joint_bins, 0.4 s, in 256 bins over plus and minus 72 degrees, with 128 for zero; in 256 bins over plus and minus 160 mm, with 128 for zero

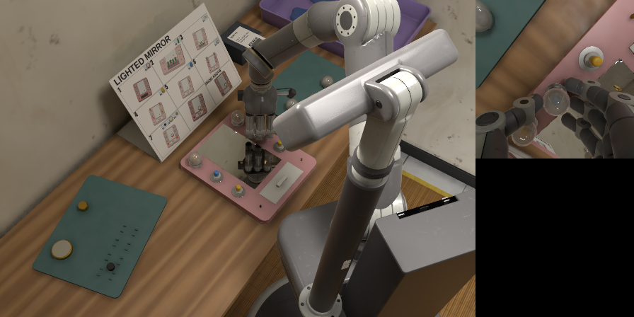R joints 15 37 28 111 -38 45 -146, 562 66 64, 0 0 -100, -95 30 1, 36, tips 0 -28 175, 30 23 177, 0 31 178, -30 22 177. Torso joints 734. Base. Camera -357 431 1270, 55 -18 -81, -31 -95 0

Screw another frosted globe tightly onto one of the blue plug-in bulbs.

112 124 109 128 147 124 191 36 128 128 128 128 127 128 128 127 128 128 128 128 128 128 128 128
